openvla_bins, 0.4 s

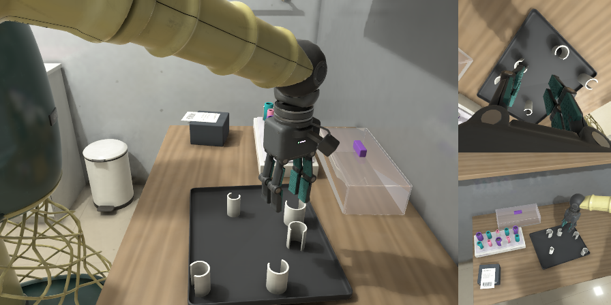R 104 74 661, 0 88 48, -89 22 -41, 49. Base. Camera 526, 0 -88 -47

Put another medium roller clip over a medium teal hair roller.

117 180 93 128 144 137 112 128 128 128
